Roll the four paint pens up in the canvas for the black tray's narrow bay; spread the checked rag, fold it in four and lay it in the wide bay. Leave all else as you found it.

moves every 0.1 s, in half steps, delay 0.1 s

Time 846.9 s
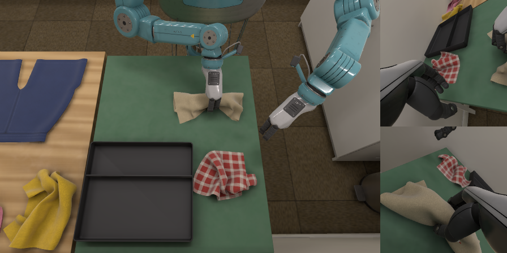C567 R520670345500600500498500400014t515535623i521563625m504565624e453633399 L559649313500600500572500569036t515478624i521428626m504428626e616611388

hold
hold
hold
Rm500496499
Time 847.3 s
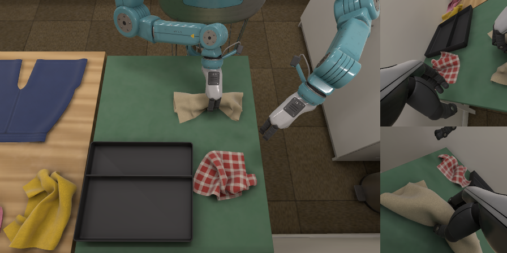C567 R519670345500600500498500400014t515534623i521563624m504565624e453633399 L559649313500600500572500569036t515478624i521428626m504428626e616611388

hold
hold
hold
hold
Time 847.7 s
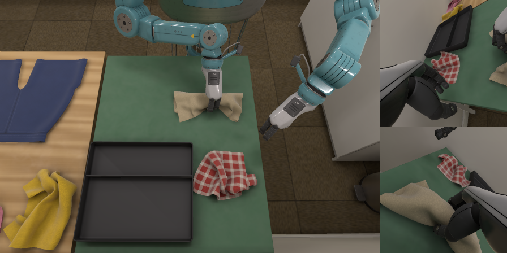C567 R520670345500600500498500400014t515534623i521563624m504564624e453633399 L559649313500600500572500569036t515478624i521428626m504428626e616611388

hold
hold
hold
hold
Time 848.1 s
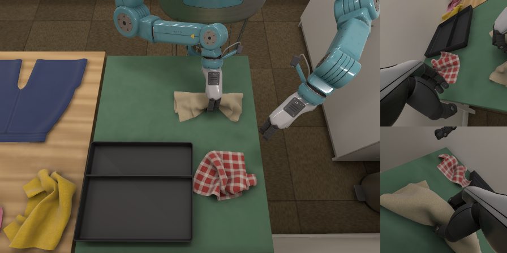C567 R520670345500600500498500400014t515534623i521562624m504564624e453633399 L559649313500600500572500569036t515478624i521428626m504428626e616611388

hold
hold
hold
hold
